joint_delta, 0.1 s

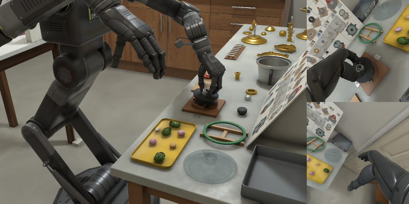R joints 51 76 -25 117 -107 86 -148, 424 -379 320, 0 0 -100, 100 0 0, 96, tips 15 -12 123, 21 106 124, 4 106 125, -13 107 122, -28 104 102. L joints 56 34 -72 106 41 -72 47, 455 72 72, -11 2 -99, -92 37 11, 19, tips 17 -26 124, 25 -61 126, 7 -60 125, -10 -43 56, -22 -41 51. Torso joints 339. Base. Camera 766 -984 584, -40 80 -46, 90 44 -3

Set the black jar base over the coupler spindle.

L485508492529443506524485t500480494i499505498m499513494r500500500l501501501 B500500500
